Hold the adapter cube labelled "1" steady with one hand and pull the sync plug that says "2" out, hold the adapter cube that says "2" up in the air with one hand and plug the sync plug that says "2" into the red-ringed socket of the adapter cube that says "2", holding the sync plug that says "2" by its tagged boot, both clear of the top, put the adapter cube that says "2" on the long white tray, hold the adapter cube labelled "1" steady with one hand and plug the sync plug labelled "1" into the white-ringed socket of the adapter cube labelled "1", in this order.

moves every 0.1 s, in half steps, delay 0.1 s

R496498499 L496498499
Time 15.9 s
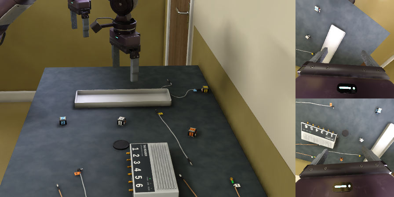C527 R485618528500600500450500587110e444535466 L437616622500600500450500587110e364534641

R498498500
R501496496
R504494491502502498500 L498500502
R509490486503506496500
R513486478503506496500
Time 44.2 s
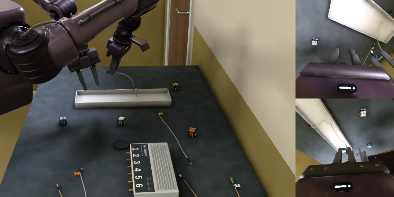C527 R470642588471594517466506406017e495553502 L452653577527596496590477538037e371549598

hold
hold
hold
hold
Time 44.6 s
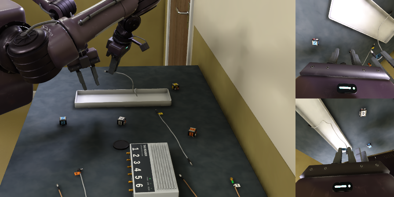C527 R470642588472594517466507406017e495552502 L452653576527596496590477538037e371549599

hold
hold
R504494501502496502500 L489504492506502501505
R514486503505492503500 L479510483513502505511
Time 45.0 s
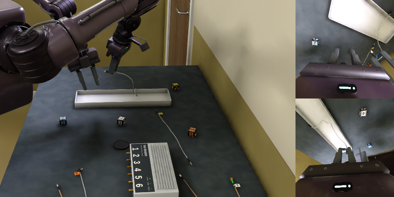C527 R470642588471594517466507406017e495552502 L452653577527596496590477538037e371549599

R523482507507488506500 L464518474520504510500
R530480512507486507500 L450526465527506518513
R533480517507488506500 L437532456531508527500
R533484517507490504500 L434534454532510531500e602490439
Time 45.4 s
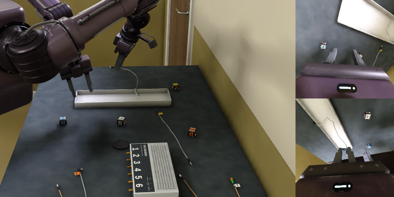C527 R476638591466592518475510404017e495552501 L443658571517598512593480530050e377547595

R530488514505492503500 L436532454530508531500
R524488513505494503500 L443526460526506530500
R516490510504496503500 L457520469520506522500
R509494506 L473512482512504513500
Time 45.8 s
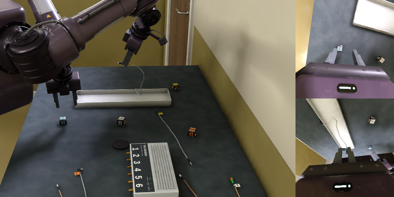C527 R482635594462590520480513403017e494553503 L430664562496595532598496522050e398547582

R501496504500498500500 L483506492505500507500
R498498502 L492500498
L498498500500500500500
hold
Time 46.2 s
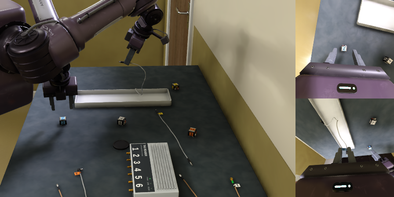C527 R483635595461590520481513403017e493553504 L428666560492593536598500521050e404549577

hold
hold
R498498498 L498500500
hold
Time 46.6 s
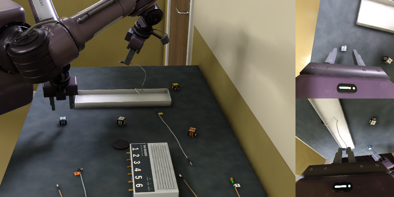C527 R483635595461590520481513403017e493553504 L428666560492593536598500521050e404548577

R498500498
L498500500
hold
hold
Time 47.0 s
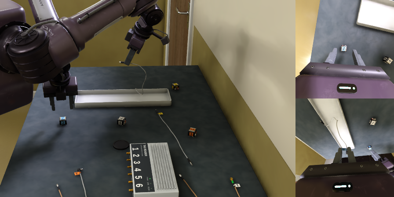C527 R483635595461590520481513403017e493553504 L428666560492593536598500521050e404549577

hold
hold
hold
hold
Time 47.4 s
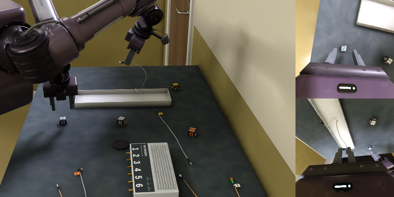C527 R483635595461590520481513403017e493553504 L428666560493593536598500521050e404549577

hold
L498500500500500500497
L496506499500500500497
L496516501
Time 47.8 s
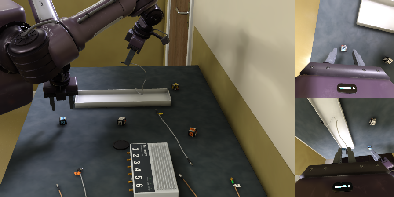C527 R483635595461590520481513403017e493553504 L428666560492593536598500521050e404549577

L495532503
L495544503500500500491
L493548505
L493546505
